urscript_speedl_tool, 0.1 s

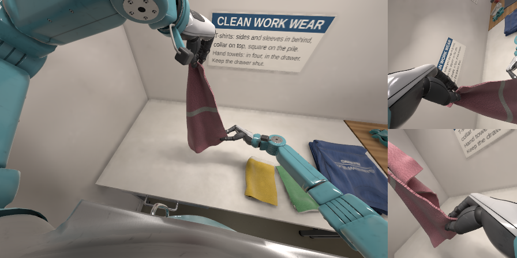R 137 505 373, -94 30 -14, -14 1 99, 0, tips 13 38 125, 22 49 125, 3 49 126. L 8 154 375, -6 90 44, -73 26 -63, 2, tips 15 -38 125, 22 -54 126, 3 -55 126. Base. Head 10 50. Camera 1531, 0 77 64, 100 0 0

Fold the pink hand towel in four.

speedl(in_tool([0.017, -0.037, -0.091, -0.17, -0.57, 0.13]), a=5) # right
rq_move(254) # right
set_thumb([0.000, 0.000, 0.000]) # right
set_index([0.000, 0.000, 0.000]) # right
set_middle([0.000, 0.000, 0.000]) # right
speedl(in_tool([-0.075, 0.090, 0.063, -0.10, 0.24, -0.32]), a=5) # left
rq_move(255) # left
set_thumb([0.000, 0.000, 0.000]) # left
set_index([0.000, 0.000, 0.000]) # left
set_middle([0.000, 0.000, 0.000]) # left
set_base([0.000, 0.000, 0.00])
set_head([0.00, 0.00])
